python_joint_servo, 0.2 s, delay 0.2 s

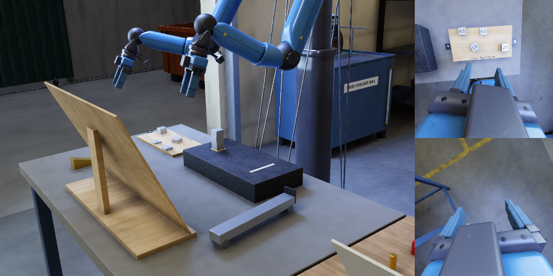R joints 35 20 85 9 -78 -19, 568 -522 104, 45 -13 -88, -28 -96 0, 94. L joints -15 16 104 0 -101 1, 570 88 164, 33 -8 -94, -23 -97 0, 54. Torso joints 779. Base. Camera 1314 1353 494, -51 -80 -32, -83 55 -5
right.servo_j([0.618, 0.354, 1.476, 0.154, -1.369, -0.328])
right.gripper.move(0.094)
left.servo_j([-0.257, 0.288, 1.814, -0.008, -1.760, 0.019])
left.gripper.move(0.054)
torso.move(0.779)
base.move(0.000, 0.000, 0.000)

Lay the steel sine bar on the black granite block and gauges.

right.servo_j([0.611, 0.354, 1.478, 0.147, -1.370, -0.322])
left.servo_j([-0.248, 0.289, 1.807, -0.001, -1.756, 0.013])
base.move(0.016, 0.022, 0.024)
